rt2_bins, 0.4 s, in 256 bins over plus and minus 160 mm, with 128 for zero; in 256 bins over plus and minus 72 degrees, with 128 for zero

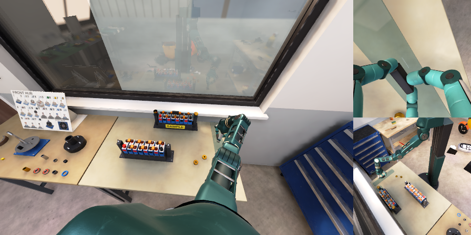R 666 60 906, 0 0 -100, -48 -87 0, 29, tips 0 -33 152, 0 0 140, -31 18 152. Base. Head 34 46. Camera 97 46 1596, 57 39 -72, 56 -83 0

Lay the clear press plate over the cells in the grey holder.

0 128 129 156 128 128 128 230 128 128 128 128 128 128 128 128 128 128 128 128 128 128
